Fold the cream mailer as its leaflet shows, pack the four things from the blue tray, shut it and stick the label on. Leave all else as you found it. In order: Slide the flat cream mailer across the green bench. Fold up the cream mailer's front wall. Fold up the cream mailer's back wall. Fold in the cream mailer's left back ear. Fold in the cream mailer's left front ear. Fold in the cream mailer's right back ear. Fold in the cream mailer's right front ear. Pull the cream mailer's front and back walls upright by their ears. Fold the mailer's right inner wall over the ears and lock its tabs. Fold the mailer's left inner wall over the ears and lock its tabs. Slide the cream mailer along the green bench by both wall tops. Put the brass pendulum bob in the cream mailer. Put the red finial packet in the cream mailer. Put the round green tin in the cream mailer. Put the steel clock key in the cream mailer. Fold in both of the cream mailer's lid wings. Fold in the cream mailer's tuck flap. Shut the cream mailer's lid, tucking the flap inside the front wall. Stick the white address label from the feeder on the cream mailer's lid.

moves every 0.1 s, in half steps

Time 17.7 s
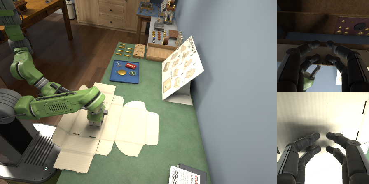C544 R467664361496595531511469594013t518486646i518515646m482514646r482488646e394614334 L428659378568572486514506599013t519515647i518485647m482485646r482515646e343625450

Re498518500 L550474494489504527500m500499501r500500501e495500469
Rt500490503r500484504 L552480495491506531500
Rr500483504 L554488493492506533500
Rt500490503 L552496493491506531500
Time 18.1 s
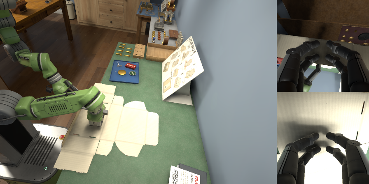C544 R467664362497595531511469594015t518485647i518515646m482514646r482487646e394616334 L437656376549584478515516598013t519515647i518485647m482484647r482515647e346625436

Rr500483505 L548502494491506529500
Rr500483505 L543508495495506532500
Rr500482505 L537512496498506534500
L533514497500506536500
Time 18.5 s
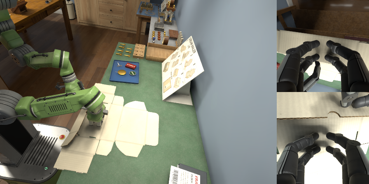C544 R467664362497595531511469595016t518484647i518515646m482514646r482486646e394616334 L444658376527593474514523596013t519515647i518485647m482484647r482511645e360623426

Rr500482505 L527516496503504533500r500503502
Rt500493502 L519516495503502521500r500506504
L511514494500502510500r500509505
Rt501495501 Lm500501499r500510505
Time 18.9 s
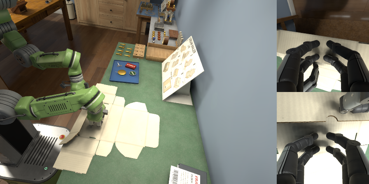C544 R467664361497595531511469595017t518483647i518515646m482514646r482484647e394616334 L446658376516595474513524596013t519515647i518485647m482484647r482509643e369620422

Lr500512506
Rt501496501 L507510495r500513507
L504494499r500514507
Rt501497501 L502474502r500515507
L504456511r500515506
